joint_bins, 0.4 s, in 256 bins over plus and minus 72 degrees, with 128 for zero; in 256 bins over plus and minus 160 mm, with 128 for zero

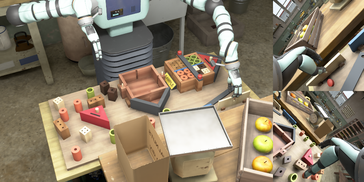R joints 77 91 -41 138 112 -101 100, 404 -240 317, 0 0 -100, 100 0 0, 81, tips 13 -10 103, 18 89 104, 3 90 105. L joints 76 51 -71 60 82 -55 48, 692 290 106, 0 0 -100, -100 0 0, 20, tips 12 -23 105, 20 -56 106, 5 -56 105. Torso joints 248. Base. Camera 1480 -457 1107, -68 25 -69, 38 93 -4

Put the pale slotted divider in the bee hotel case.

128 128 128 128 128 128 128 255 128 128 128 128 128 128 128 128 128 125 125 128 124 124 133 127 48 128 124 128 128 131 128 128 130 128 128 128 128 128
